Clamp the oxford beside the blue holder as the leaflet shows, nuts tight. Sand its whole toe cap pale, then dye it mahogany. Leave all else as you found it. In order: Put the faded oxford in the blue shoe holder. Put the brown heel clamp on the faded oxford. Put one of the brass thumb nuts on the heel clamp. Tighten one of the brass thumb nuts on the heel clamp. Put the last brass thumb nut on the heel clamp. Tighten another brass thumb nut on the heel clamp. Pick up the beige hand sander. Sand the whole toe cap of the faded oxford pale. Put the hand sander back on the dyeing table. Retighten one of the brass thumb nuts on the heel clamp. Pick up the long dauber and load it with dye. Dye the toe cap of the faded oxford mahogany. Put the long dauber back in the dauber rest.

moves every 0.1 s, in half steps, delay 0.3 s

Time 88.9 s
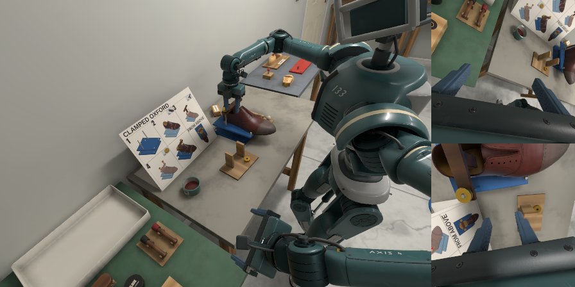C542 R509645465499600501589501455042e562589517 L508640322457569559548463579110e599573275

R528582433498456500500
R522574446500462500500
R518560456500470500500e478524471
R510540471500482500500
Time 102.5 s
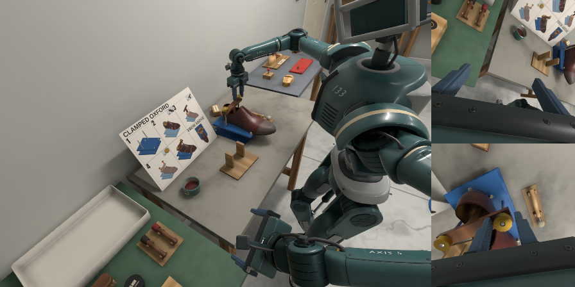C542 R518656516500600500564499577040e590594534 L508640322457569559548463579110e599573275

R500500500500382500500
R500500500500382500500e500496498
R500500500500382500500
R500500500500382500500
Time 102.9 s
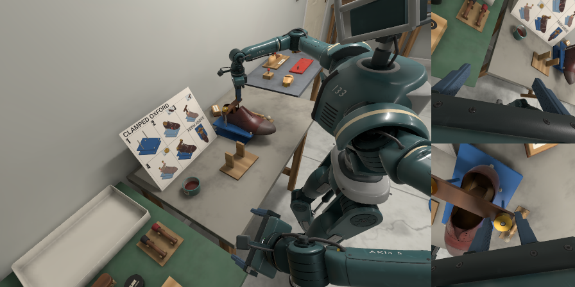C542 R518655516500600500481500598040e590595534 L508640322457569559548463579110e599573275

R500502500500382500500
R500500500500382500500
R500500500500382500500e500494500 Le500502500
R500500500500382500500
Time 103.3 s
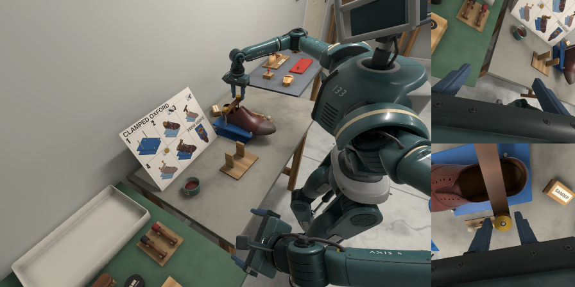C542 R518656516500600501412500547040e590595534 L508640322457569559548463579110e599573275

R500500500500382500500
R500500500500382500500
R500500500500382500500
R500500500500380500500
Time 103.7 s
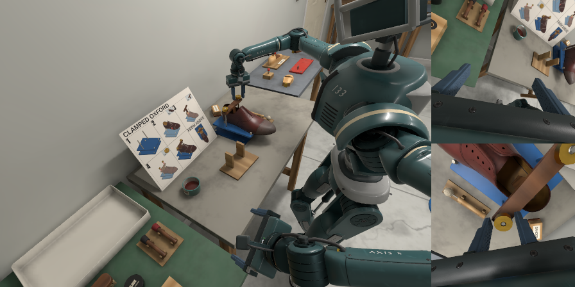C542 R518656516500600500412500452040e590594534 L508640322457569559548463579110e599573275

R500500500500390500500e498496500
R500500500500432500500
R500500500500474500500
hold
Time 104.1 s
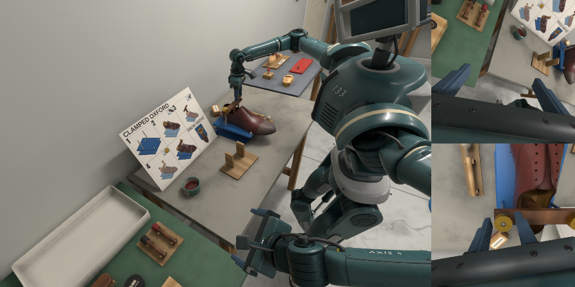C542 R518656516500600500472500404040e590595534 L508640322457569559548463579110e599573275

hold
R500500500500502500460
hold
hold
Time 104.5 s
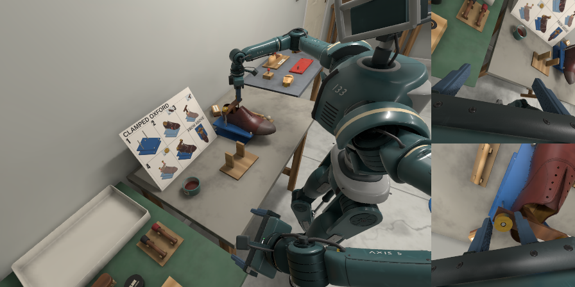C542 R518656516500600500502500400040e590594534 L508640322458569559548463579110e599573275

hold
hold
hold
R500500500500508500500
